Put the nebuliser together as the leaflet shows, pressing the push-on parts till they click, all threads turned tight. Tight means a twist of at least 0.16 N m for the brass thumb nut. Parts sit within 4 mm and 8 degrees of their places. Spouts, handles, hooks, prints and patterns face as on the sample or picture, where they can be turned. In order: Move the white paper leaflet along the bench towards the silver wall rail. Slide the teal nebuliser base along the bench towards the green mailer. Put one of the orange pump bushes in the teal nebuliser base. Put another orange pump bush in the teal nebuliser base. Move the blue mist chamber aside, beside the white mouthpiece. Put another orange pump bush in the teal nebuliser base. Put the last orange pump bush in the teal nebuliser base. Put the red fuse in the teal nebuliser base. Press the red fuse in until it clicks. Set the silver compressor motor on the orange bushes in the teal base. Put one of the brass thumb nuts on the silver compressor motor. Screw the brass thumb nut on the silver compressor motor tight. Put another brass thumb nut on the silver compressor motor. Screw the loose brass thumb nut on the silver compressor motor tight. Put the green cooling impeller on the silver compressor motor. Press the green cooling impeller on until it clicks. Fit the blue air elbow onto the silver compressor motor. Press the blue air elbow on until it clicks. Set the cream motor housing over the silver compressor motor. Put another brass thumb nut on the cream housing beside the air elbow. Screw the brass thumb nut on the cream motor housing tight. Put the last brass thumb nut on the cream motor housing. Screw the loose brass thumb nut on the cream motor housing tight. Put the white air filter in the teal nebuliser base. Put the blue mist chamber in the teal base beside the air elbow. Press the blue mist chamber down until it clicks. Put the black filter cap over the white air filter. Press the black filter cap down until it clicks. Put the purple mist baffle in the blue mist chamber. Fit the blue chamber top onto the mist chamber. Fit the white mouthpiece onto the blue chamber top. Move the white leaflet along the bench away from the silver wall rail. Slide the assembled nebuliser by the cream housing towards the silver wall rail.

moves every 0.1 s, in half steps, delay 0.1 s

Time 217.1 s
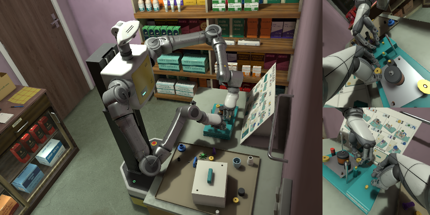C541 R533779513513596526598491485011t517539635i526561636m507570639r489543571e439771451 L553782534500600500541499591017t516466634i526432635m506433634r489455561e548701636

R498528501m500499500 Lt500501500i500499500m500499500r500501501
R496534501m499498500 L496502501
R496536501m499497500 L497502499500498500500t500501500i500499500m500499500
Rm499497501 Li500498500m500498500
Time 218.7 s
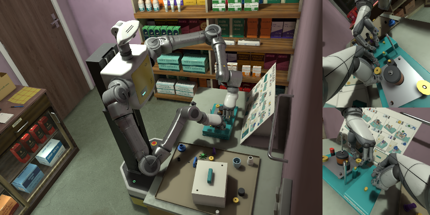C541 R534780513515595526598488486004t517541634i526561636m506559634r489543571e438771452 L552782535500600500540500592027t515471634i526428636m506428636r489457571e548702636

Rm500498502 L501502502502458499500t500499500i500502500m500502500
Rm500499502 L500500500500466500500t501495500i500501500m500505500
Rm500500503 L498500501498486501500m500506500
Rt500498501m500501503 Lt501496500m501501499
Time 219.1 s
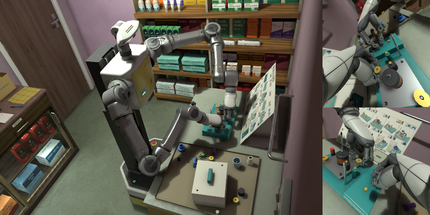C541 R533780513515595526598489486002t517541634i526561636m506558634r489543571e438771452 L552783535500600500521500598025t515470634i526427636m506429636r489457571e547699639

L500502500500506500500t500498499i499504499m500503498
Rt499497501m501503503 L503502501500530500500t500495498i499506498m500505497r500500497e502514489
L502500499500558500500t500491497i499508498m500507497e504536475
Rm501504504 L500500500500578500500t500492498r500500497
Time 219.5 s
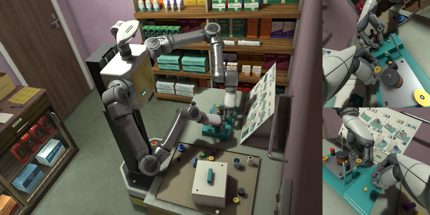C541 R533780513514595526598489485002t517541634i526561636m506558634r489543571e438771452 L552783535500600500524500597020t516465634i526428636m507430635r489457571e547700638

Rt499496501 L498500501500592500500t500494498i499508498r500500497
Rt499495501m500505504 L498498501500602500500t500494498r500500497
Rm500506504 L497498499501606502500t500494498r500500497e505526398
Rm500507504 L498498501503606501500t500494498r500499497
